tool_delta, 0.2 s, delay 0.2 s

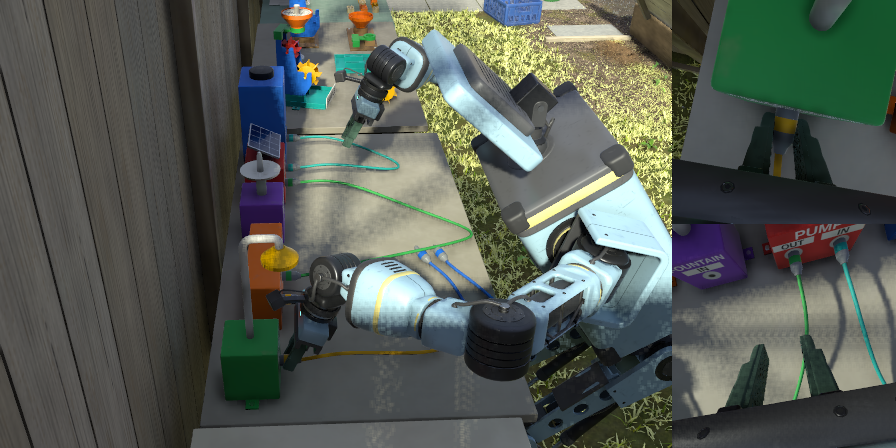R 26 812 1656, -43 90 -2, -4 1 100, 32. L -86 949 1022, -41 91 -2, -5 -1 100, 19. Base. Camera 1802, 0 54 84, 100 0 0

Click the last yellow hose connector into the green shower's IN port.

R500500500 L500499500500500500513 B500500500
